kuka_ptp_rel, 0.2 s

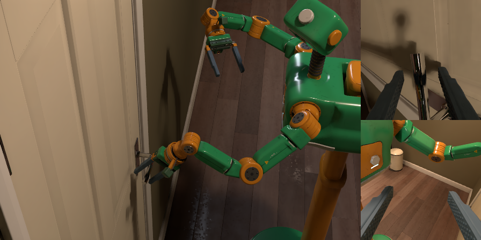R joints 89 43 -67 73 -28 96 -73, 329 -55 1194, -42 83 -36, 88 47 5, 80. L joints 49 34 -14 78 -144 81 93, 556 300 1009, 64 0 -77, 77 -2 64, 50. Torso joints 844. Camera 265 1425 2364, 11 -71 -69, -99 -16 1

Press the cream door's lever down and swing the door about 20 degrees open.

R: PTP_REL {A1 0.01, A2 -0.09, A3 -0.02, A4 -0.16, A5 -0.02, A6 0.07, A7 -0.04}
L: PTP_REL {A1 0.07, A2 -0.05, A3 -0.02, A4 -0.18, A5 -0.02, A6 -0.07, A7 -0.07}
